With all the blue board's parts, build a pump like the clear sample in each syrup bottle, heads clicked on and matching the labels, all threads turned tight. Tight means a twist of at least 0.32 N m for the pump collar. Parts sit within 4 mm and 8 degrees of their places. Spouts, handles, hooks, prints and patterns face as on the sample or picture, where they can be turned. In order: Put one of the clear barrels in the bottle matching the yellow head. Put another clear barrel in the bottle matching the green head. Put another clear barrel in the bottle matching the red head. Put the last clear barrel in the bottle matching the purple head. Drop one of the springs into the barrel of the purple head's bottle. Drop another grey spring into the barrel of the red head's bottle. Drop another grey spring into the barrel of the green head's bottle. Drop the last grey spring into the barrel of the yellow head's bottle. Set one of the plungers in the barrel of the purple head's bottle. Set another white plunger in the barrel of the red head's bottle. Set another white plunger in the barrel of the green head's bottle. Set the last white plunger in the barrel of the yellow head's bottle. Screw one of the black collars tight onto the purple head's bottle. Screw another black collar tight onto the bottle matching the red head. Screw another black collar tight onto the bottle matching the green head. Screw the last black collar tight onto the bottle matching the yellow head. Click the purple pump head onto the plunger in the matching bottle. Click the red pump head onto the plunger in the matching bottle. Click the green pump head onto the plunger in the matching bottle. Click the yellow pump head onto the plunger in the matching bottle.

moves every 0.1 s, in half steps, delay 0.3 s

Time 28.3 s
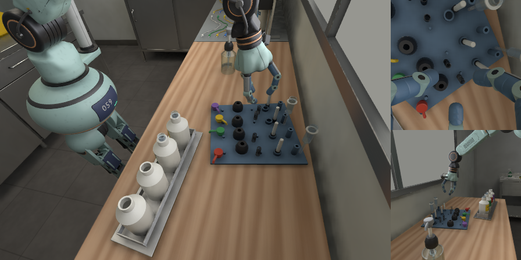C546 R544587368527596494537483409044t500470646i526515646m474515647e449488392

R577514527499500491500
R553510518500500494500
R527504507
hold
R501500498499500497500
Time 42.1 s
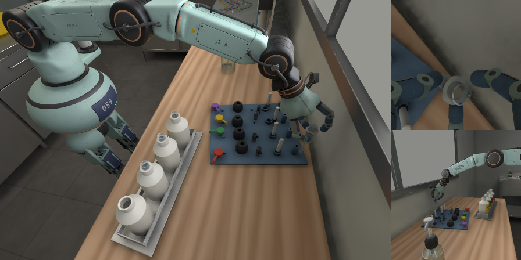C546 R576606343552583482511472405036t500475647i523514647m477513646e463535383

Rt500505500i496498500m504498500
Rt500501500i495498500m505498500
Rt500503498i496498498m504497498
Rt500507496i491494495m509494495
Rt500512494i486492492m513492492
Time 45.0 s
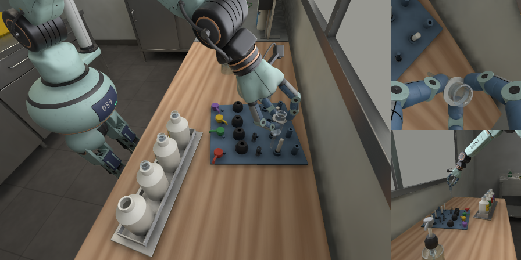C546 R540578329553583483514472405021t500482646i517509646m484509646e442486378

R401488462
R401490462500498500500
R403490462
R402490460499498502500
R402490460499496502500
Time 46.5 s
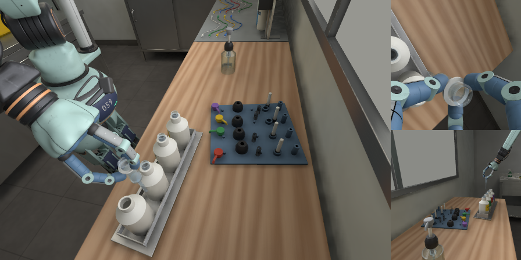C546 R460569298554583487520472406021t500482646i517509646m483509646e402463369

hold
hold
hold
R500518500497498503500
R497538501496498505500
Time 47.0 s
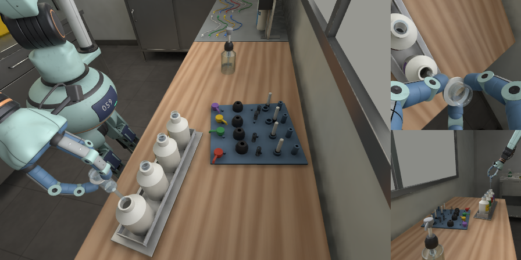C546 R451569294554583487520472406021t500482646i517509646m483509646e397462367

R499554502497500503500
R500562500
R500560500
R500552500
R500540500
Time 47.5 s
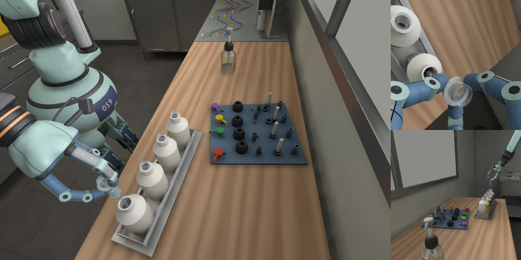C546 R451578294552584485522470407021t500482646i517509646m483509646e399465364

R500528500t500510496i488492494m513492493
R499524502
R499524502
R500524500
R500526500
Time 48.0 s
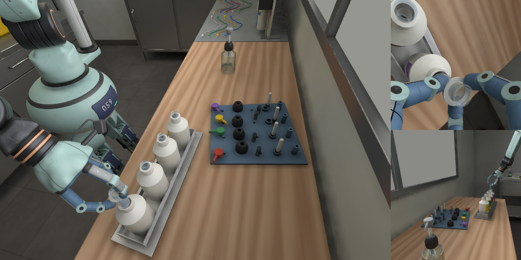C546 R451589294552584485522470407021t500482646i517509646m483509646e401470358

R500524500
R500518500
R500508500
hold
R500504500
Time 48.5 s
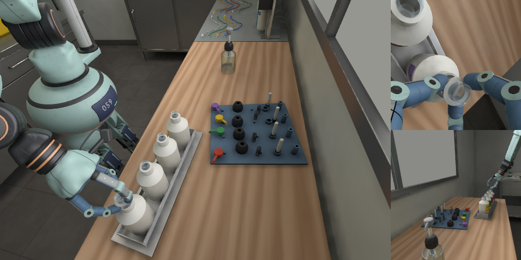C546 R451596294552584485521470407021t500482646i517509646m484509646e403474354

Rt500509496m512490492
hold
hold
hold
hold
hold
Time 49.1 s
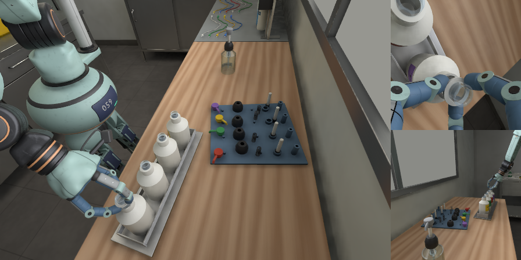C546 R451596294552584485521470407021t500483646i517509646m484509646e403474354

hold
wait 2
Rt500506498i491495496m509494496
Rt500502499i497498499m503498499
Rt500499500i501500500m499501500
Rt500496500i503501500m497501500
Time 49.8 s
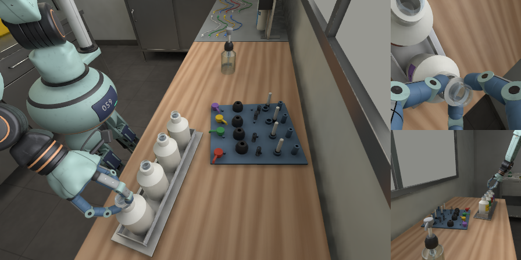C546 R451596294552584485521470407021t500483646i517510646m483509646e403474354

Rt500493501i504502500m495502500
Rt500485501i510505499m489506500
Rt500483502i508505500m489506500
Rt500481502i505503500m494504500
Rt500482503
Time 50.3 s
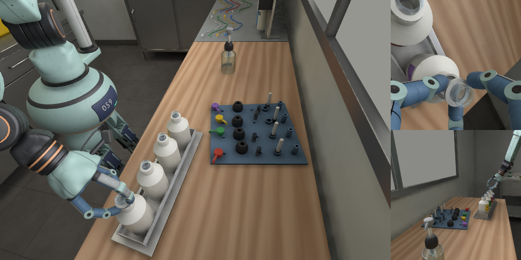C546 R451596294552584485521470407030t500481644i522512646m478512646e403474354

Rt500498500m501500500
Rt500505500
hold
Rt500504500
hold
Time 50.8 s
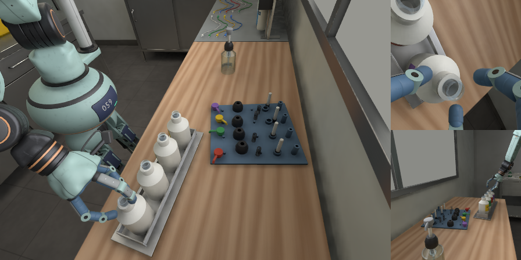C546 R451597294552584485521470407050t500463646i527515646m472516646e403475354

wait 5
R500498500
hold
R500498500
R500492500
R500474500
R505460504
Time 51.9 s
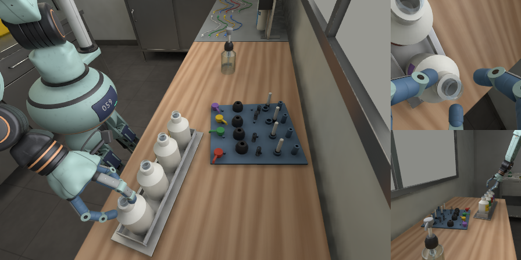C546 R451596294552584485521470407046t500469646i527515646m473516646e403474354

R519456511501500503500
R539462522502502507500t500507500i496498500m505497500
R566476536502502511500t500510500m509495500
R587492547502502513500t500505500i496498500
R598508553502502513500t500504500i496498500m504498500
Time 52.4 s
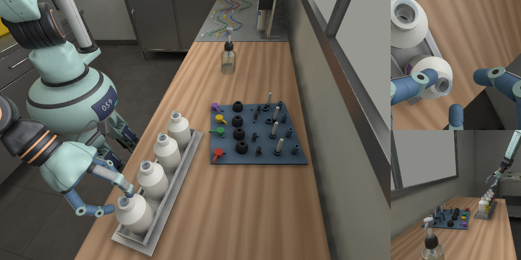C546 R453589295551585485522471407046t500469646i527515646m473516646e402470358

R596516554502504513500t500502500i496498500m502499500
R594522554504504514500i496498500
R594524552504504512500t500502499i497498499m504498499
R594526552502504511500t500506498i493496497m509495497
R596530554502504513500t500502499i497498499m502498499
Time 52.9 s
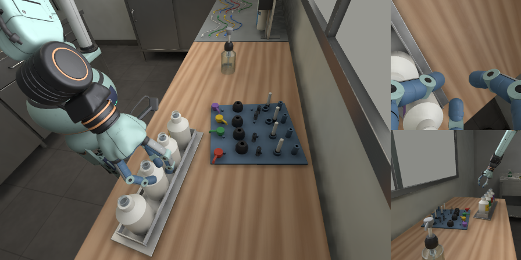C546 R475588308540590486523475406030t500478646i521512646m481511646e415470367

R592532551502504513500t500505499i494496498m505497498
R594534552502502513500t500497502i503501502m495502502
R592534551502502513500i503502502
R592536551502504511500m495503502
R592536551502504511500t500498500
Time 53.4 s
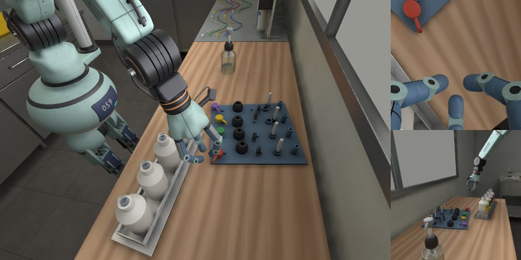C546 R501596322528595487523481405019t500482645i515509645m486508645e432479372

R591536550502504513500
R592538551500504513500
R586536546501502511500
R568528536502502507500
R545518524501502504500
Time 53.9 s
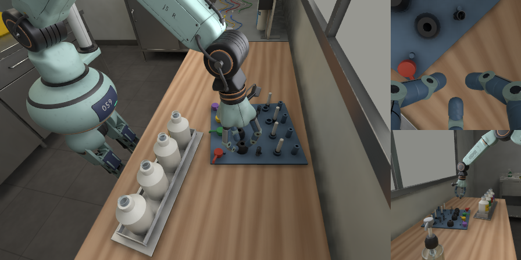C546 R526606336514598489522486403026t500479647i518511647m482511646e450499377

R521506512
hold
R501500498
hold
R501504498
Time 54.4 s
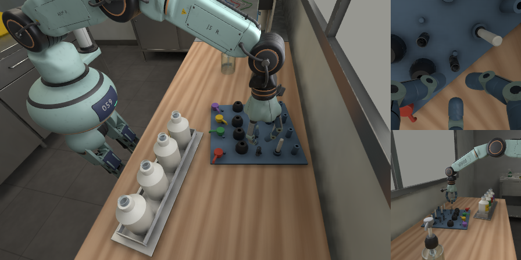C546 R541612345507599489521488403026t500479646i518511647m482511646e460520381

R501516498
R501532496
R504546495501500498500
R506550496t500505500i496497500m504498500
R503544497
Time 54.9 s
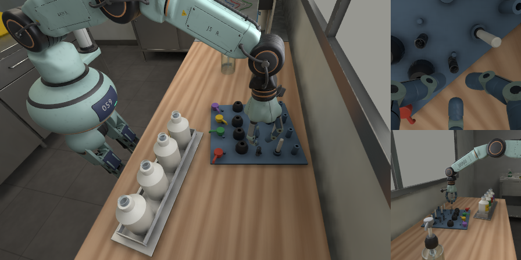C546 R541615345507599489521488403026t500479646i518511647m482511646e461523381

R500532500t500505500i496497500m504498500
R500516500t500505500i495497500m504497500
Rt500505500i495498500m504497500
Rt500505500i495498500m504497500
Rt500499500i500500499m504498500
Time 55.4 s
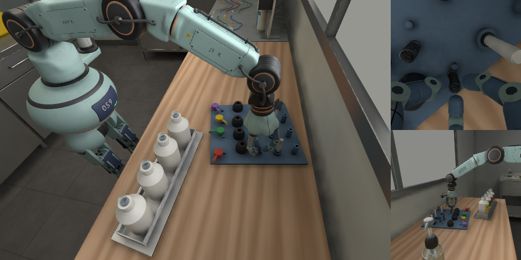C546 R542625344508599490521488403018t500483646i515508647m485509646e462530380

Rt500502499i497497498m502499499
Rt500505497i493495495m506497496
Rt500510496i488493494m509495495
Rt500508497i491495496m507496496
R500496500t500506497m506497497
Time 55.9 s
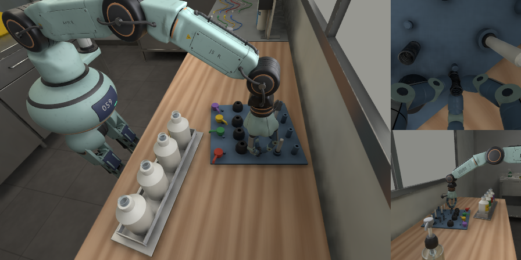C546 R542626344508599490521488403012t500486647i512508647m489506647e462531380

R500480500i493495496m505497497
R496460499t500505498i494495497
R484446492502500501500m504497498
R468440483504500499500m504498498
R449440470505500498500
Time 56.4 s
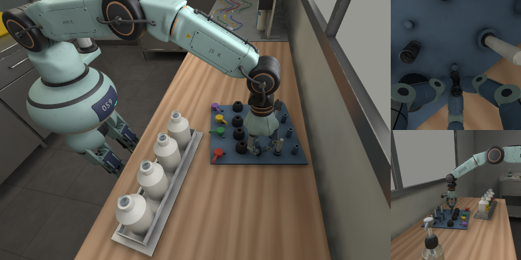C546 R542624344508599489521488403010t500487647i511507647m489506646e461529380

R433444462505500498500i494496497
R422450456504500499500t500505498
R416456454506500500500
R416462454506500500500
R417466452504500499500t500506497i493495496m505497497
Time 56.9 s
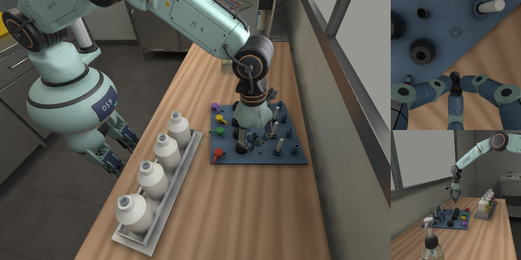C546 R531609338510599492521490403010t500487647i511507647m489506646e454508377

R415468452504500499500i493494496m506497497
R413470451504500499500
R413472451504500499500i494495497m505497498
R415472452506500500500t500504498i495496498m503498499
R415474452506500500500i494496497m504498498
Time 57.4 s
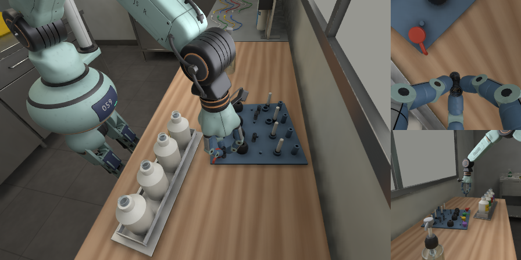C546 R506597324512599497521495402010t500487647i511507647m489506646e438488369

R413476451504500499500t500505498i494495497m504497498
R411476450504500499500
R412476448504500499500
R411480450504500499500
R413480451505500498500
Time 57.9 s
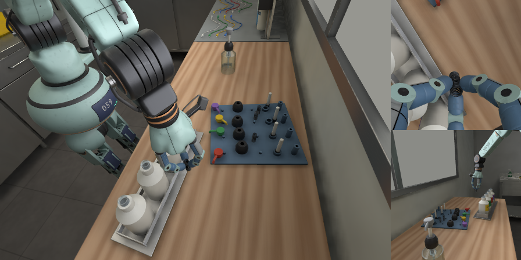C546 R485591312513599501521499402010t500487647i512507647m489506646e427481364

R415480452506500500500
R421482454504500499500
R440488466503500499500
R459492477502500501500
R481496489
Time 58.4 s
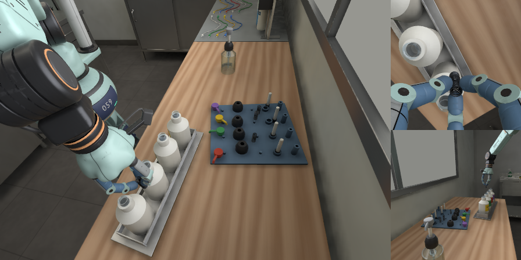C546 R460585299515599506521503402010t500487647i511507647m488506646e414476358

hold
hold
R502502501
R502510505491500507500
R504518508483500513500
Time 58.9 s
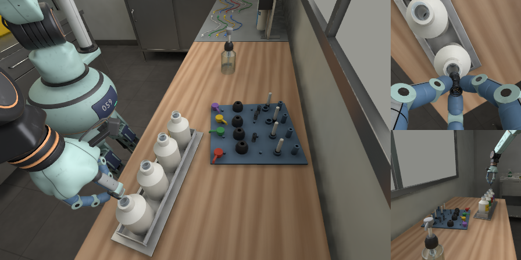C546 R451583293516598508521504402010t500487647i511507647m488506646e409476355

R504520508486500510500
R503522503492500506500
R500524500
R500524500
R500524500
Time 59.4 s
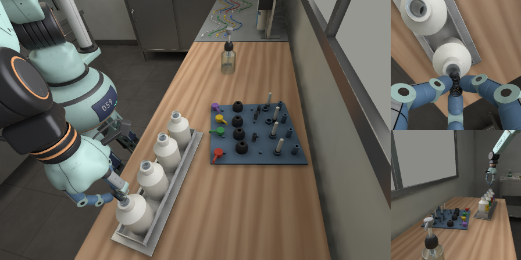C546 R451586294509600500521498402010t500487647i511507647m488506646e411475358

R499522502
R500514500
hold
hold
hold
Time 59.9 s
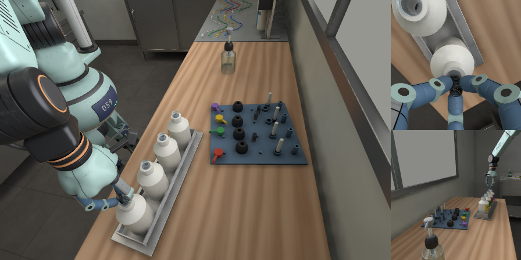C546 R451593294508600498521496402010t500487647i511507647m488506646e413478356

Rt500503498i497498498m502499499
R500498500t500501500i499500500m501500500
R500496500t500498500i502501500m498501500
R500494500t500496500i504502500m496502500
R501480503t500494499i506503499m494503499
R505464504t500498500i502501500m498502500
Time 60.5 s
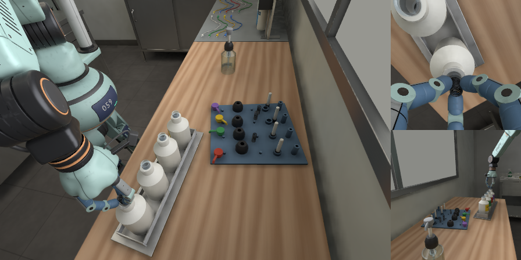C546 R451593294508600498521496402012t500486647i512508648m488507647e413477356

R520460515t500495500i504502500m496503501
R539468528499498502500t500497500m498502501
R563482545
R578496557501498503500
R587508562
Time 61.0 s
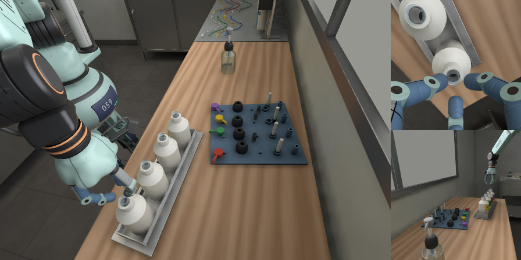C546 R454586297508600498521496402023t500480647i517510647m483510647e413474359

R587516562500498500500
R585520561500498500500
R583524560500498500500
R583526558500498500500
R583526558499498502500
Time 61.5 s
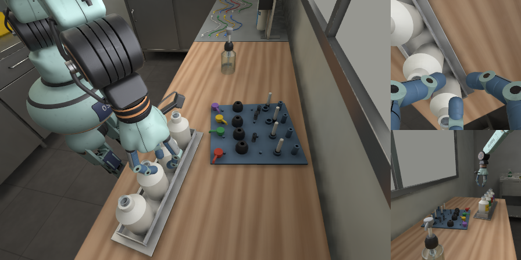C546 R478587314506600498523497403027t500479647i519511647m482510647e425476368

R583528560
R583530560500498500500
R582532558
R582532558502498501500
R582532558502496501500
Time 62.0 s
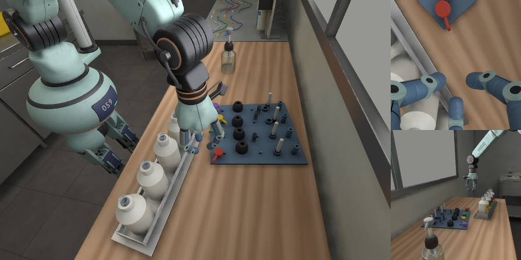C546 R499594329504600498525497403027t500479647i519511647m482511647e435483372

R582534558
R581536560500498500500
R581536560
R580534557500498500500
R577534554500498500500
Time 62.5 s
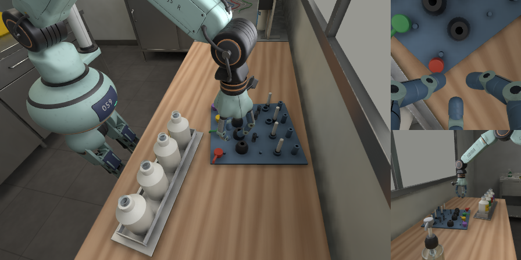C546 R523604346503600499527498404027t500479647i519511647m482511647e452500379

R560528542500498500500
R541518529
R521508514
hold
hold
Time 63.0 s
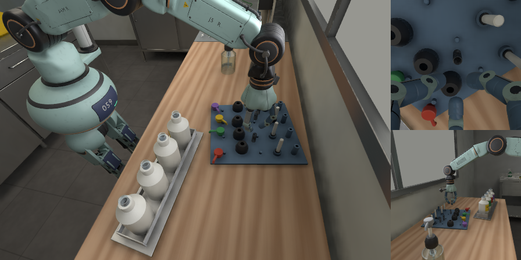C546 R541611359502600499528499404027t500479647i519511647m482511647e462520385

hold
R500516500
R500532500
R501546498
R501550498498500499500t500505500i495497500m505497500
